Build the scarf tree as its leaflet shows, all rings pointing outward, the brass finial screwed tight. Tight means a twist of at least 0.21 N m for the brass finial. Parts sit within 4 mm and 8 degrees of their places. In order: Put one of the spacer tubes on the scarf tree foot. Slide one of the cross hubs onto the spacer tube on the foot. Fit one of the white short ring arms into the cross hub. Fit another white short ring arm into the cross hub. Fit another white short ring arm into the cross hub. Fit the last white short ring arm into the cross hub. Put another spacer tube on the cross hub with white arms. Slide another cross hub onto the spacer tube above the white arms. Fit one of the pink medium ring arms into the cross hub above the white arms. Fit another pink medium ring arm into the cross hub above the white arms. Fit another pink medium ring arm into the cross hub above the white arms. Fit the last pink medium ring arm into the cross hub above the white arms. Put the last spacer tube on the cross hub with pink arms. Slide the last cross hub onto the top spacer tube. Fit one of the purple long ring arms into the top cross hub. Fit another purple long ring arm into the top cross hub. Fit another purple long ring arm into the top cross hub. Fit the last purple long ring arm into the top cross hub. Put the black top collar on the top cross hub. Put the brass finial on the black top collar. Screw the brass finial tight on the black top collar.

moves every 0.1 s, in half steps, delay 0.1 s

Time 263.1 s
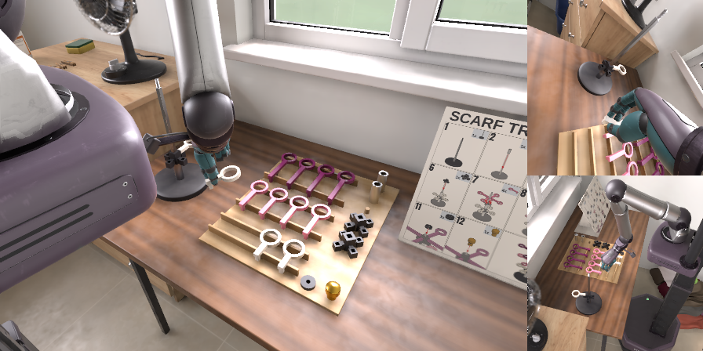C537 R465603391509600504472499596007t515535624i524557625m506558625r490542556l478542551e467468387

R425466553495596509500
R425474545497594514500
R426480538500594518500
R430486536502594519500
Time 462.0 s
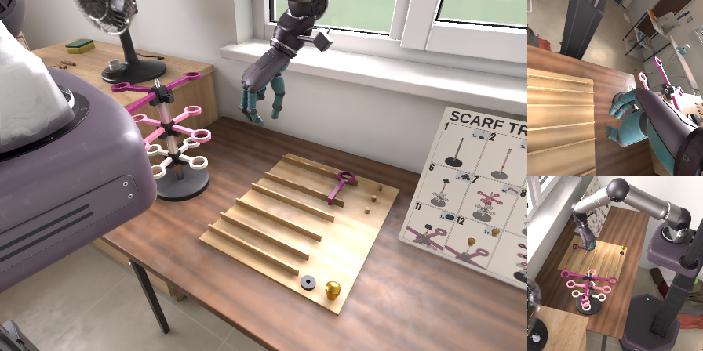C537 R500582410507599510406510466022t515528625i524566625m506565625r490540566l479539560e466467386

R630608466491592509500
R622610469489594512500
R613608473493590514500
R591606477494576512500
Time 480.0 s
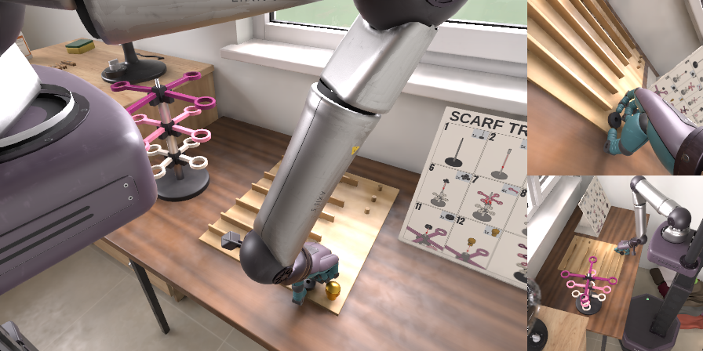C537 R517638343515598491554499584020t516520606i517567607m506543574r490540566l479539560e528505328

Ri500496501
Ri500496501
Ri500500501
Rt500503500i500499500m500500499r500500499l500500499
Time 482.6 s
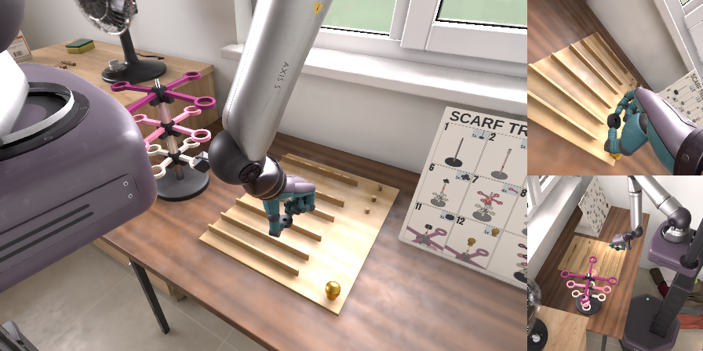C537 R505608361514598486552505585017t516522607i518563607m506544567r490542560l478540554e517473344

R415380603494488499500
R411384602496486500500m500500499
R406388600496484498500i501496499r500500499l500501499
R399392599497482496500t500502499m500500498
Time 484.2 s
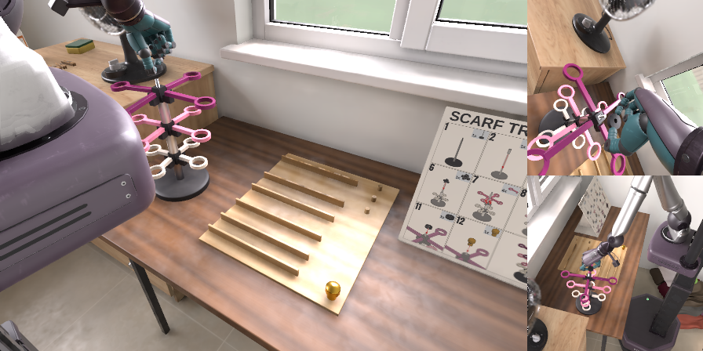C537 R438560427519598500496500600016t516522606i518563608m506544567r490541560l479540554e454432360

Rt500502500i501496499
hold
hold
hold
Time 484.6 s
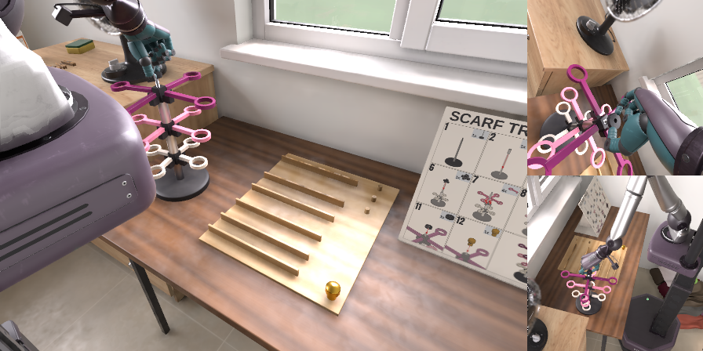C537 R437563428518598502494499600016t517523607i518563608m506544567r490541560l479540554e456435364

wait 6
R501498494
hold
hold
hold
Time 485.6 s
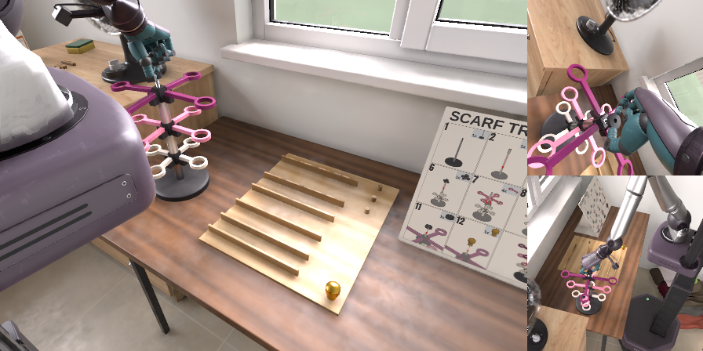C537 R437563427517598502494499600016t517523607i518563608m506544567r490541560l479540554e456434364

hold
R502504501504500502500
R503510504507500504500
R503516504
R502520501
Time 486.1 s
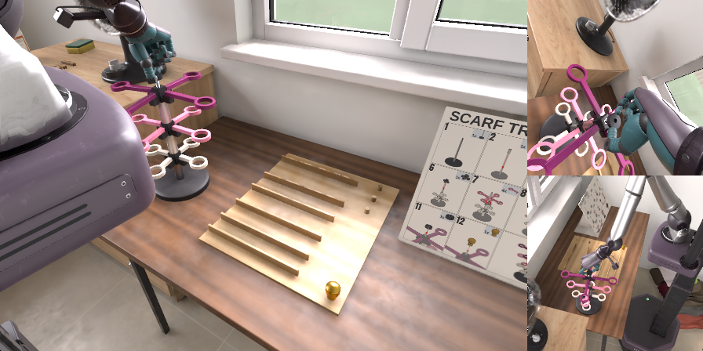C537 R437564428516599504494497600016t517523607i518563608m506544567r490541560l479540554e458435364

R498524499
R499524497
R499518497
hold
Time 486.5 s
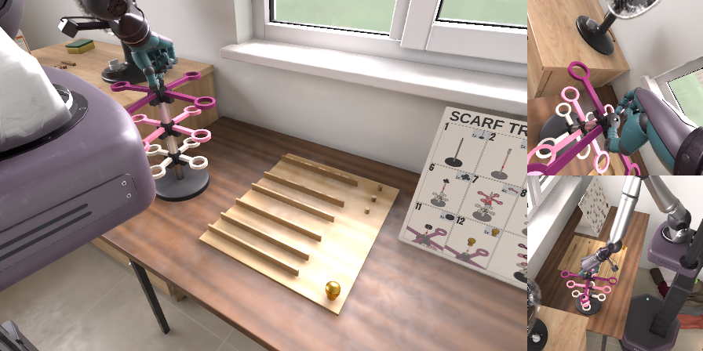C537 R437568429516599504494497600015t517523607i518563608m506544567r490541560l479540554e460439368

hold
hold
R500498496i500497499
Rt500500499i500499500
R502496496t500499500i500501500
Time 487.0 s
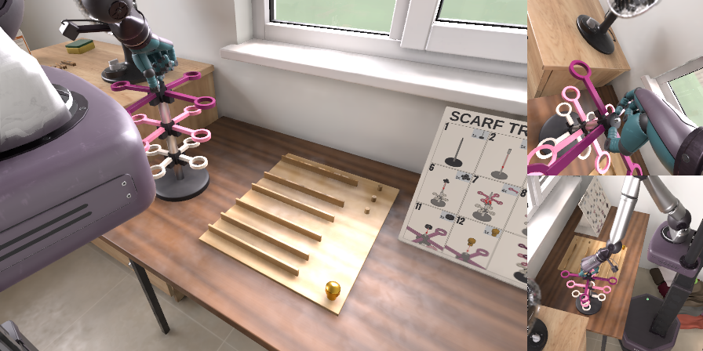C537 R437569429516599504494496600015t516523607i518563608m506544567r490541560l479540554e461440369

Rt500496501i500503500
Rt499494501i500505500
R499496497t499495500i499510499m500500503r500500502l500500502
R499484497t500500499i499507499m500499505r500498503l500500503
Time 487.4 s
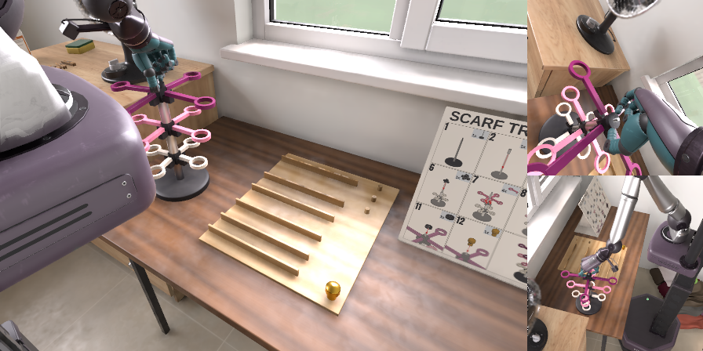C537 R437569429516599504494496600020t516520608i518566608m506544567r490541560l479540554e461440368

R499470497t501504499m500499505r500498503
R500460496m500500504r500499503
R500460496l500500502
R499470497r500500502e493482478
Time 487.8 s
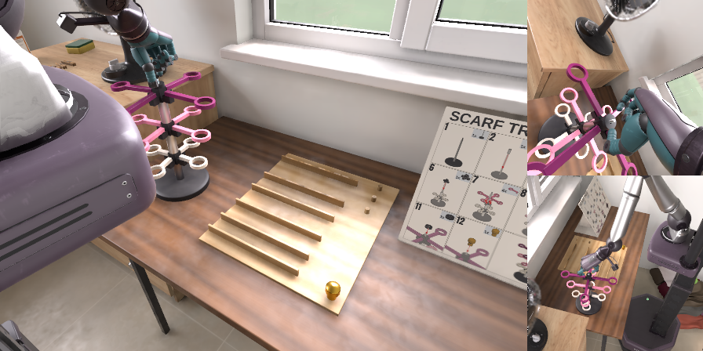C537 R437565429516599505494496600022t517521607i517573607m506543573r490540563l478540557e459437366

Rr500500502
R501494498l500499501
hold
Rl501499501
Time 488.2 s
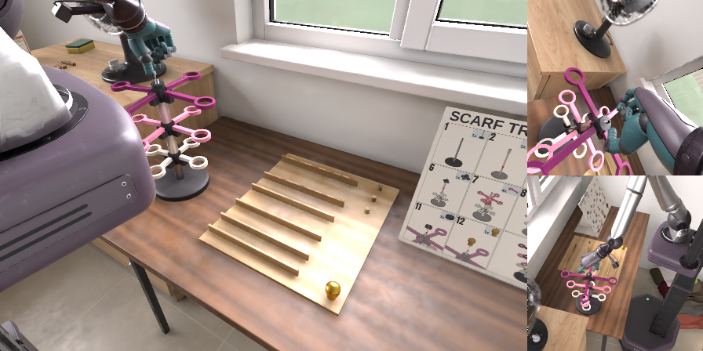C537 R437561429516599504494496600022t517522606i517573607m506544574r490540566l478540559e458434363

hold
Rt500499501i500501502m500500501
Rt501495509i500508511m499500512
Rt501484516i501520517m499510532
Rt499473516i503528514m499539547
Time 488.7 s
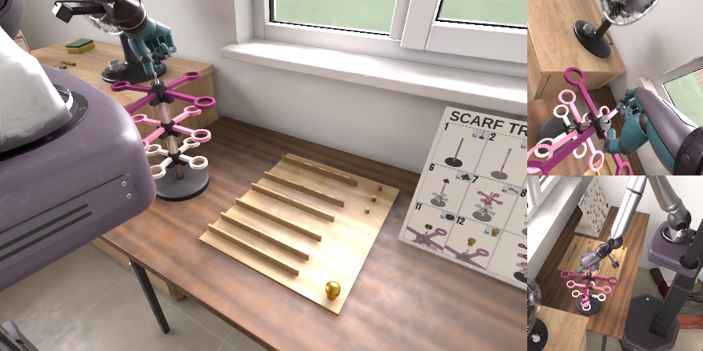C537 R437562429516599504494496600027t517519612i517578615m506543581r490540566l479539560e459434363

Rt500473508i506523506m501560538
Rt498481501i504509501m501553519
Rt498491498i504503499m501526502
Rm501510499
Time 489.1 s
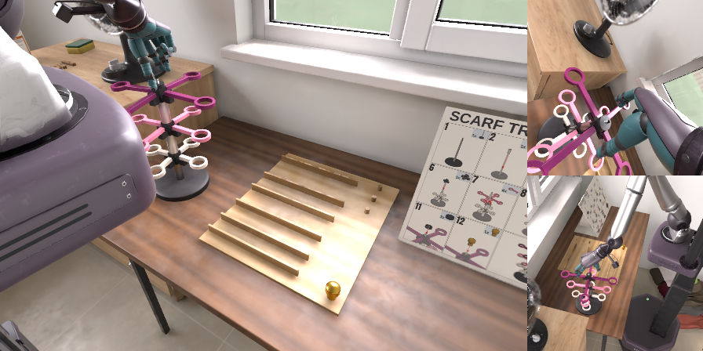C537 R437562429516599504494496600096t516489624i522604625m506601626r490540566l479539560e459434363

hold
R507492495505500498500t500512501i501490500m500488500
R522482491511498497500m500487500
R545472483519496494500t500514501m500488500
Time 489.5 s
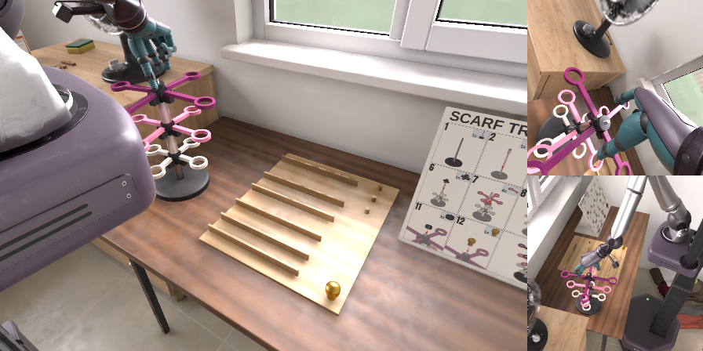C537 R437561429516598506494495600089t515494624i524597627m506599625r490540566l479539560e459434363

R572464470526494493500t500512500i500492499m500488500
R598466450531492492500t500513500i500489500m500488500
R617476426531488492500t500513500i500488500m500488500
R624498404524488492500t500512500i500488500m500488500e621514423
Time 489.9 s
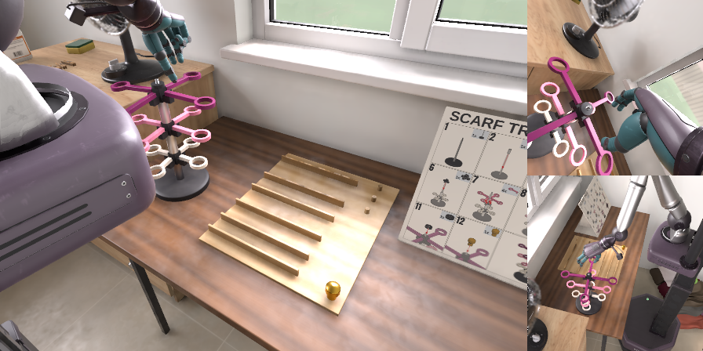C537 R450556424520596521490481598059t515509624i524584626m506584625r490540566l479539560e468432356

R621520392516488495500t500499500i500500499m500499500
R612540384509490496500t500504500i500498500m500498500r500501499l500500499
R605554381502492496500i500496500m500496500r500501500l500501500
R597562379496494498500t500504500i500495500m500495500l500501500
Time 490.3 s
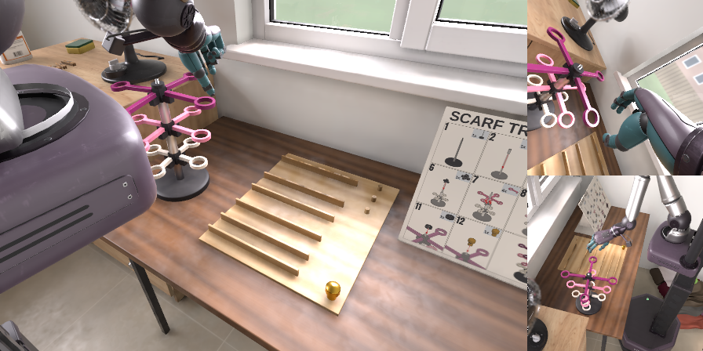C537 R471559407522592531483472595048t515515625i524579625m506578625r490540566l479539559e488436343

R593570377492496498500t500504500i500495500m500496500r500500501l500500501
R590574378489496499500t500505500i500498500r500500499l500499500e587554406
R589578380488496501500t500502500r500499500
R588578381487496503500t500503500i500498500m500498500r500500499l500500499
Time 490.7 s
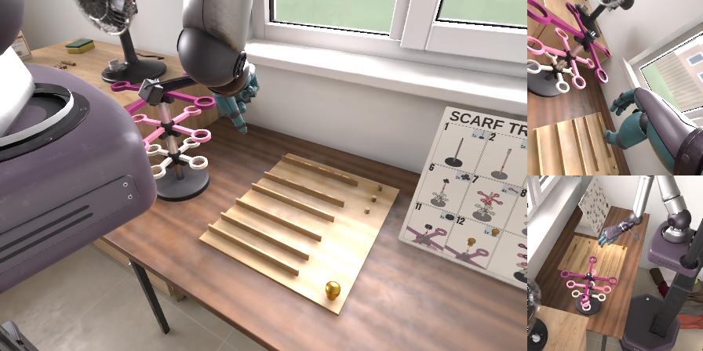C537 R486571387522594528480477595037t515521625i524573625m506573625r490540566l479539560e505444329

R588580383487496504500t500499500i500499500m500499500r500500501
R588582383486496506500i500501500m500501500
R588584386483498507500t500499500i500501500m500501500
R589588389481498510500l500500501
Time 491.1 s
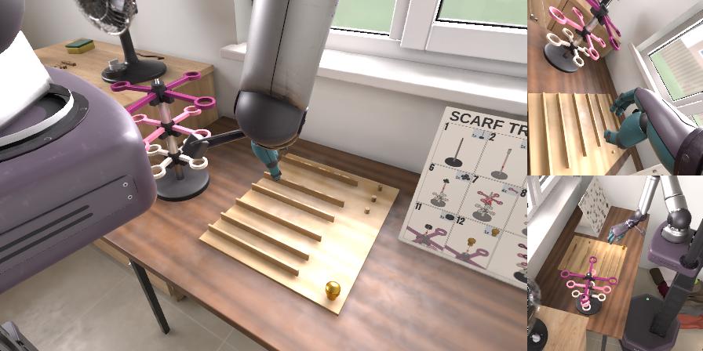C537 R501585367519596521479483596037t515521625i524573625m506573625r490540566l478539559e515454311

R589590393481498515500
R587594397479498518500
R586596398477498522500
R577600412478500520500
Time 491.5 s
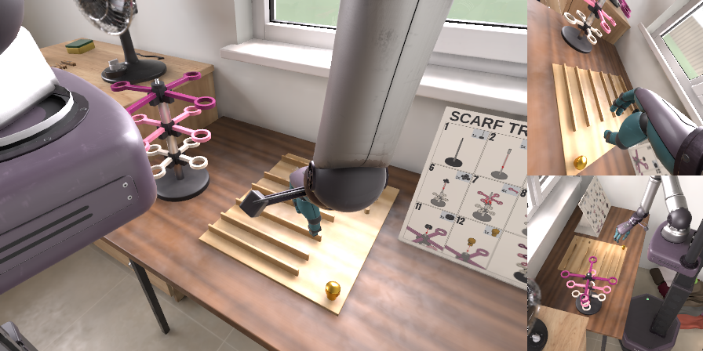C537 R516600348510599511479492597037t515521625i524573625m506573625r490540566l478539560e520463303

R561602430482500518500
R540594453487500511500
R520578474
R506554488
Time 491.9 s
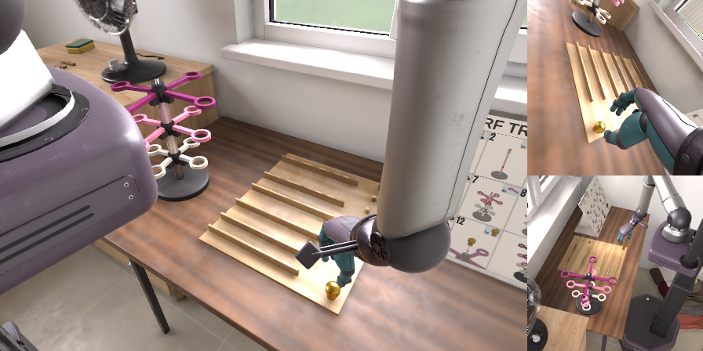C537 R526617337500600501479499598037t515521625i524573625m506573625r490540567l478539560e526477309

R500528496498500499500
R498510499
hold
hold
hold
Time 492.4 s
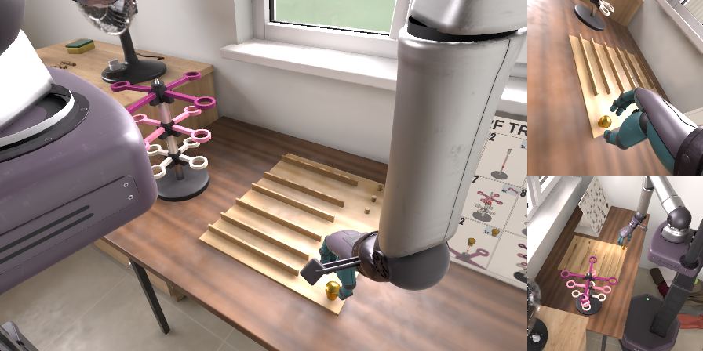C537 R527623336500600500479500598037t515521625i524573625m506573625r490540567l478539560e527484310

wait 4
R496498503
hold
hold
hold
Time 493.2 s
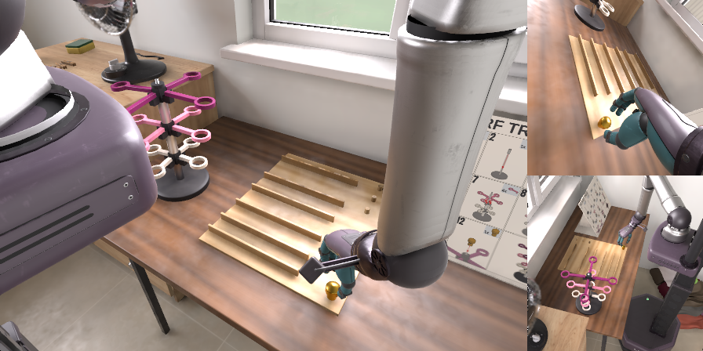C537 R527623336500600500479500598037t515521625i524573625m506573625r490540567l478539560e527484310

R496514500
R495530502
R495542502
R495540502e506540492
R497528501
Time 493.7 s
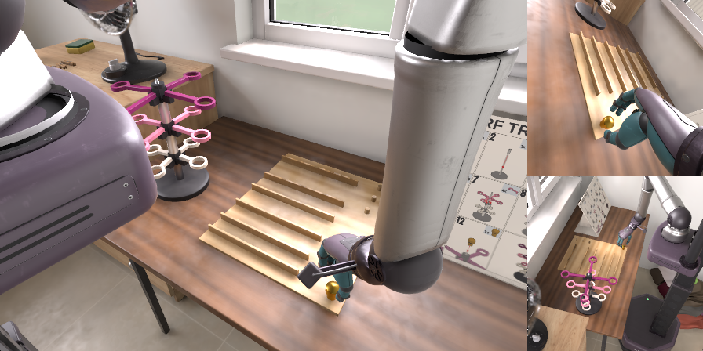C537 R526626336500600500479500598037t515521625i524573625m506573625r490540567l478539560e528487310

hold
hold
hold
hold
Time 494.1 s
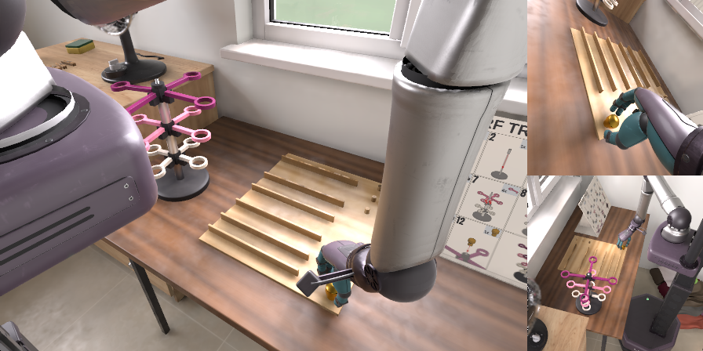C537 R526630336500600500479500598037t515521625i524573625m506573625r490540567l478539560e529491309

Rt500506500i500495500m500495500
hold
Ri500495500m500495500
Rt500505500i500495500m500495500
Rt500505500i500495500m500495500
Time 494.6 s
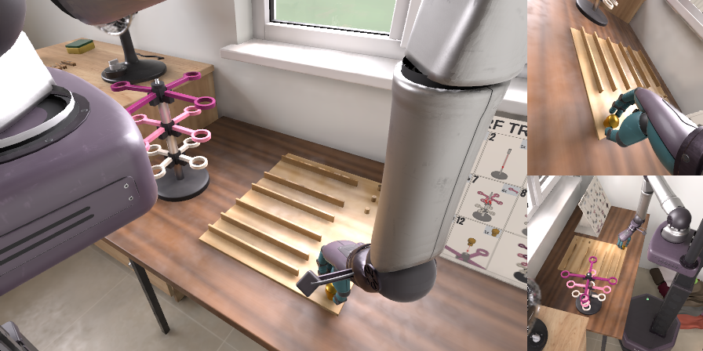C537 R526630336500600500479500598027t515526625i524568625m506568625r490540567l478539560e529491309

Rt500500499i500495500m500495500
Rt500502500i500499500m500499500
Rt500508498i499498499m500497499r500500498l501500499
Rt501515497i499496499m500496498r500500497l501500497
Rt501517495i499494498m500494497
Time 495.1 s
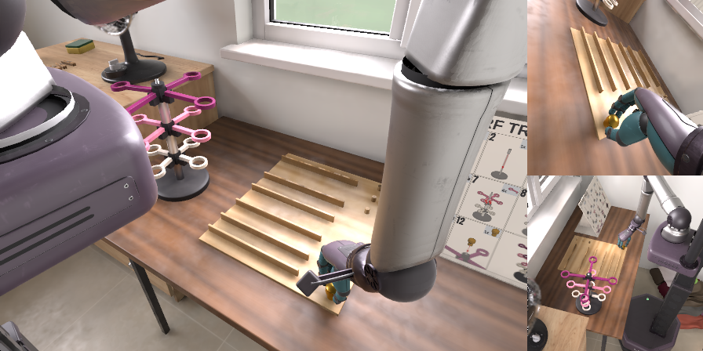C537 R526630336500600500479500598022t515528625i524565625m506565626r490540566l479539559e529491309

Rt501515496r500500497l501500497
Rt501515496i499492498m499492497r500500497l501500497
Rt501514496r500500497
Rr500500497l500500498
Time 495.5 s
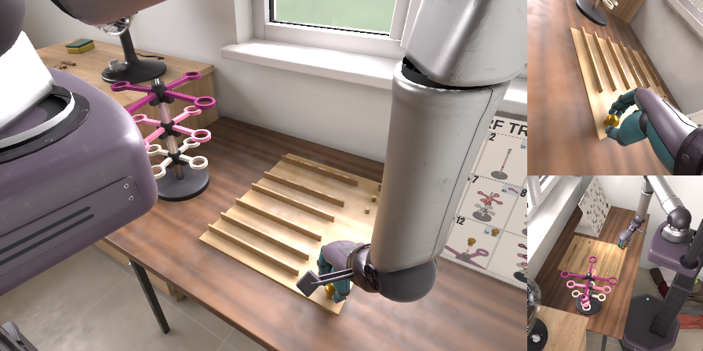C537 R526630336500600500479500598020t515529624i524565625m506565625r490540562l479539556e529491309

Rr500500497l500500498
R498498499
R498486499r500501497l500501498
R496464500
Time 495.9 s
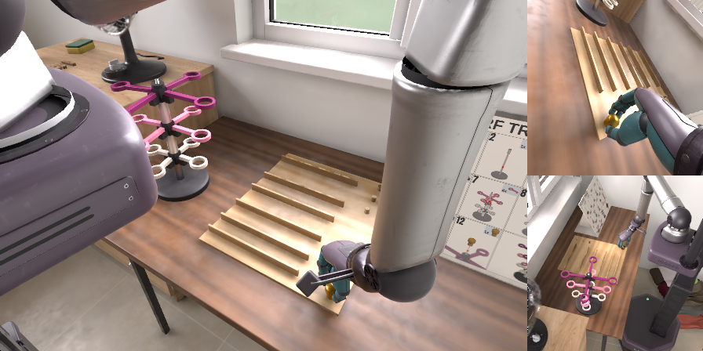C537 R526630336500600500479500598020t515529624i524565626m506565625r491540559l479539553e529491309

R484442510501492503500
R459428526498478508500
R430424549498458512500r499501499l500501499
R401424570495442518500e469434617
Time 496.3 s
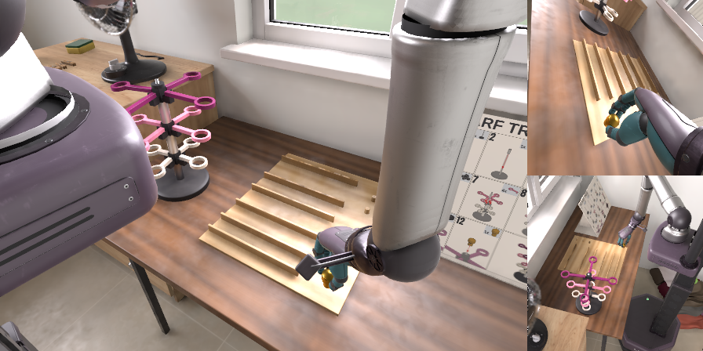C537 R523621339498600500472499596020t515529624i524565626m506565625r491541557l479540552e527484312

R383426583494430520500e456436637
R373424589491424518500r500502499e439434649
R371422593490422515500e420434654
R370418595490422511500e400428649
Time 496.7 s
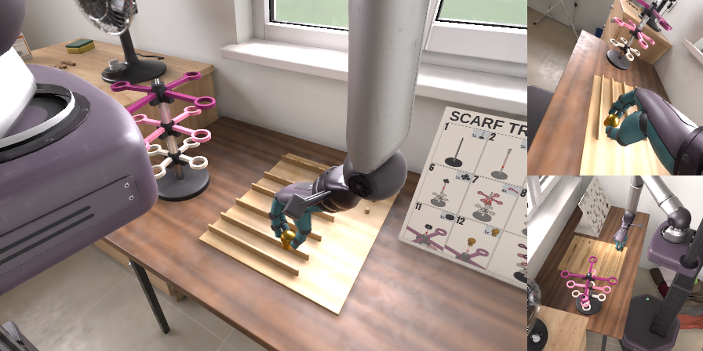C537 R504608352489599494437498578020t515529624i524565626m506565625r490542556l478541551e521472333

R372416596492422507500e386428637
R372414596495422502500e370426620
R375410598498422499500e362424597
R378408597503422495500e356424574
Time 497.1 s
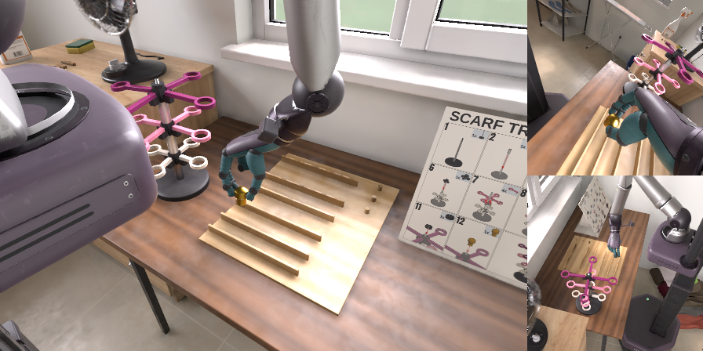C537 R482594369491598484409499542020t515529624i524565626m506565625r490543556l478541551e503460357

R382404597507422495500e359426551
R386404594513422493500e355430537
R390402599514422494500e348440527
R396402601515420497500e346452524
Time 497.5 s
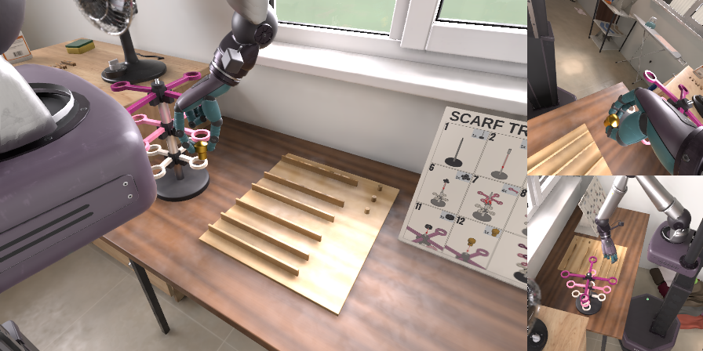C537 R463579385502599487400502497020t515529624i524565626m506565625r490543556l478541551e479447367

R402402607515416501500e347470522
R408404612513410505500e357490523
R420408616510408507500e367512530
R430416617505408507500e376536539
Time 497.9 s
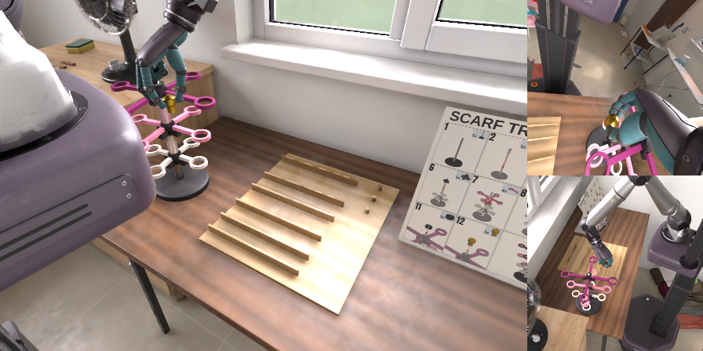C537 R447562405505600498414504450020t515529624i524565626m506565625r490543556l478541551e453440371

R446432609501414507500e388554548
R457454595498424508500e404568550
R470484570497442505500e427570545
R482516543498464504500e451562538
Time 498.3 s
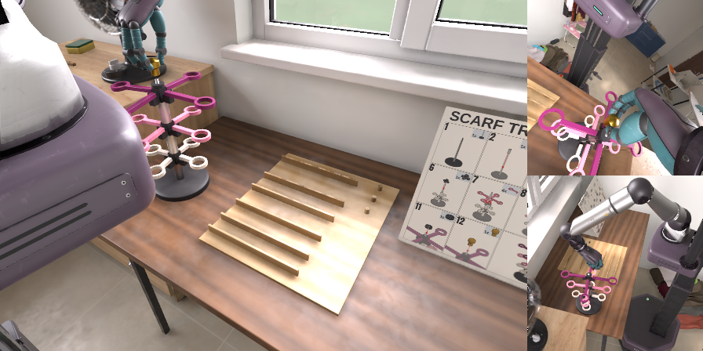C537 R437551423501600500447501415020t515529624i524565626m506565625r490543556l478541551e434447378

R493530519499482502500e474544525
hold
R501510498
hold
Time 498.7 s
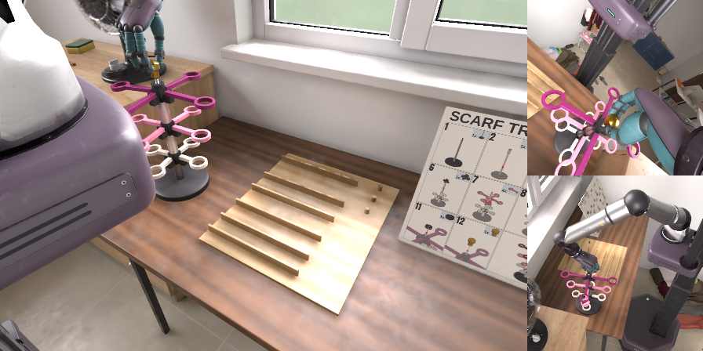C537 R436555427500600499458499409020t515529624i524565626m506565625r490543556l478541551e427456383

hold
hold
R501498498t500514496i499492497
hold
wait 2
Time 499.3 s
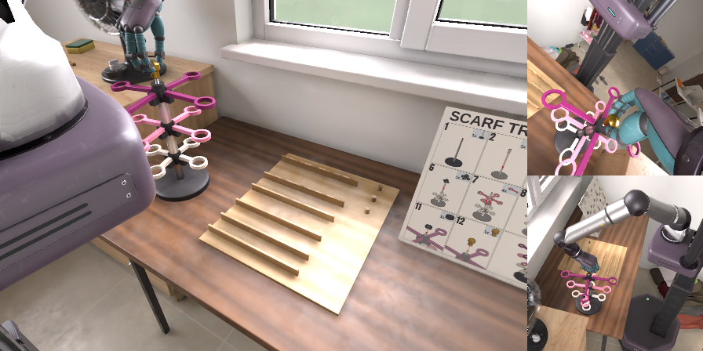C537 R436555428500600500458499409020t515529624i524564625m506565625r490543556l478541551e427456383

hold
hold
R501498494
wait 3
R502502496
R500508496
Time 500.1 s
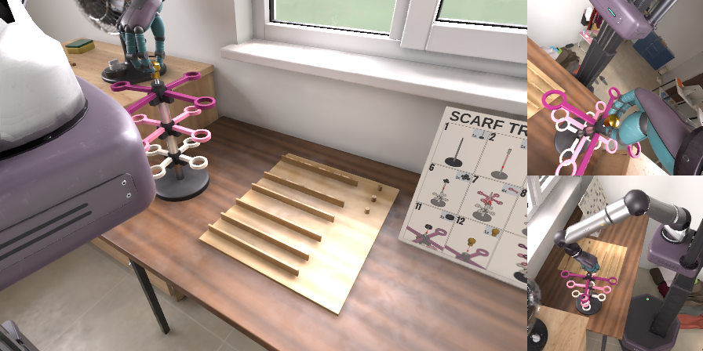C537 R436555427500600500458499409020t514529624i524564625m506565625r490543556l478541551e427456383

R500512496
R500512496
R500510496
hold
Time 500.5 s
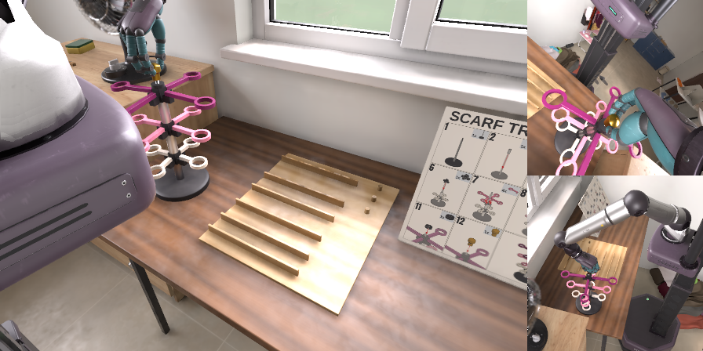C537 R436557427500600500458500409020t515529624i524564625m506564625r490543556l478541551e427456383

hold
R499504497
R499500497
R499498497
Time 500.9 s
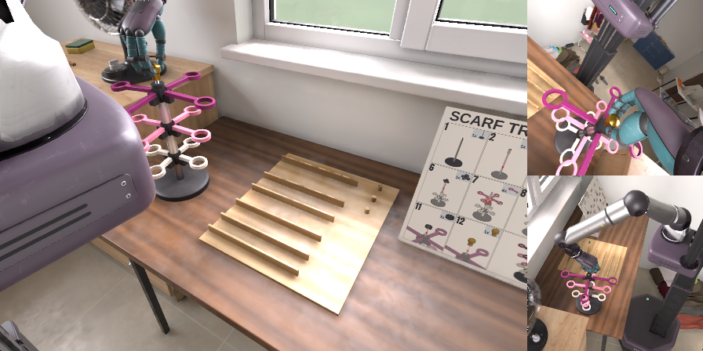C537 R436557427500600500458500409020t515529624i524564625m506564625r490543556l478541551e427456383

R499496497
R498496499
hold
hold
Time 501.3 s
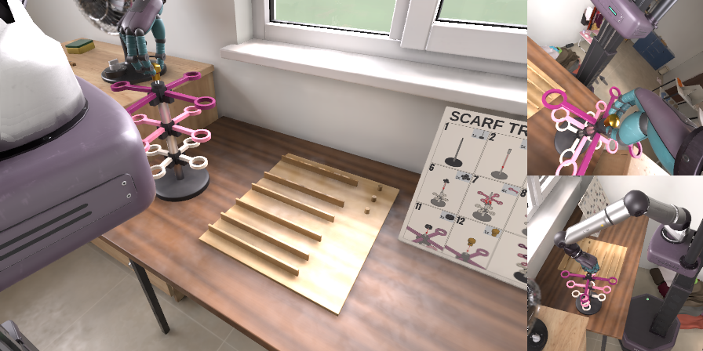C537 R436557427500600500458500409020t514529624i524564625m506564625r490543556l478541551e427456383

R501498498
hold
hold
Rt502515496i498492498m501493497
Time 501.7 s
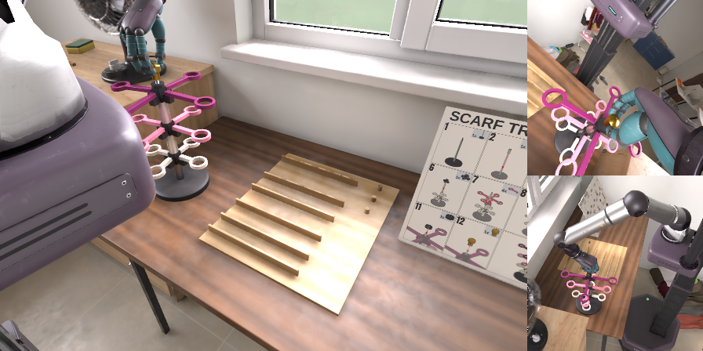C537 R436557428500600500458499409020t514529624i524564625m506564625r490543556l478541551e427456383

hold
hold
R500500496
R500504496
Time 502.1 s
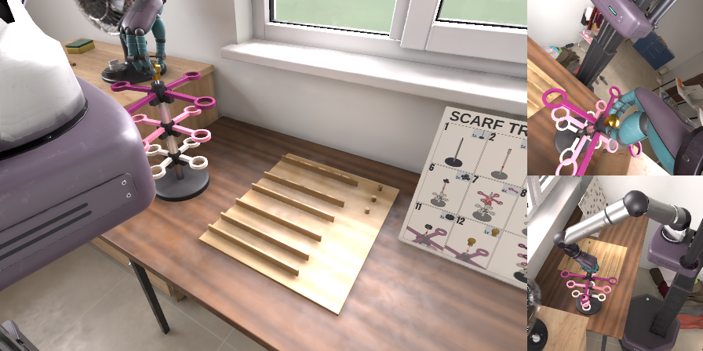C537 R436557428500600500458499409020t515529624i524564625m507564625r490543556l478541551e427457383

R500506496
R499508497
hold
hold
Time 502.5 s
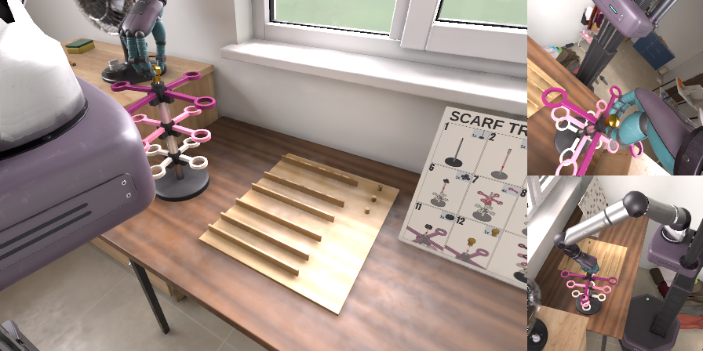C537 R436558428500600500458499409020t515529624i523564625m507564625r490543556l478541551e427457384

hold
R500500496500512500500
R500500496500526500500
R502500496502556501500
R502500496502580501500t503514496i499493498m499494498
